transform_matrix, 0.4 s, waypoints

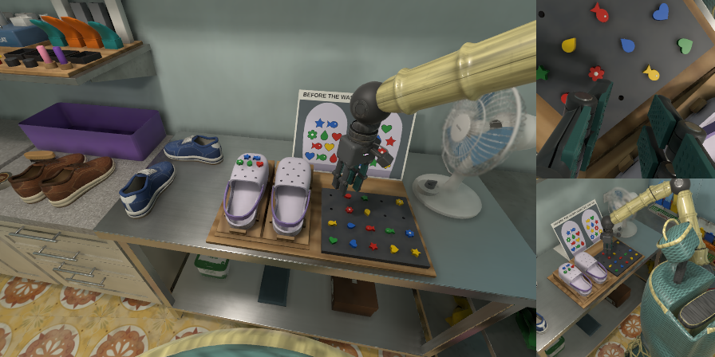R 651 18 165, 0 0 -100, -71 71 0, 35. Base. Camera 127 32 614, 68 29 -67, 39 -92 0
matrix: -0.709 -0.705 0.000 0.651 -0.705 0.709 0.003 0.018 -0.002 0.002 -1.000 0.165; gripper: 0.035
base: 0.000 0.000 0.000

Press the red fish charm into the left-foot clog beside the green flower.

matrix: -0.939 -0.345 -0.002 0.649 -0.345 0.939 0.000 -0.074 0.002 0.001 -1.000 0.093
